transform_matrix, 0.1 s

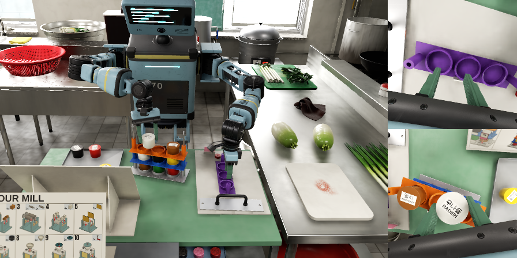R 536 -43 1038, 21 10 -97, 29 -96 -3, 55. L 596 293 910, -1 0 -100, -100 0 1, 46. Base. Camera 1737 84 1733, -88 4 -47, 4 100 3
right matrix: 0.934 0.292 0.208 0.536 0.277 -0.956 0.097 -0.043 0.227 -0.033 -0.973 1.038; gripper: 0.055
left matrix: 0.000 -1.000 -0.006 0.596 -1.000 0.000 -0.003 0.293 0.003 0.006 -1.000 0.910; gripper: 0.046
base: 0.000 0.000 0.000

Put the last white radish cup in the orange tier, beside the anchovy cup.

right matrix: 0.837 0.500 0.222 0.522 0.477 -0.866 0.153 -0.017 0.269 -0.022 -0.963 1.038; gripper: 0.049
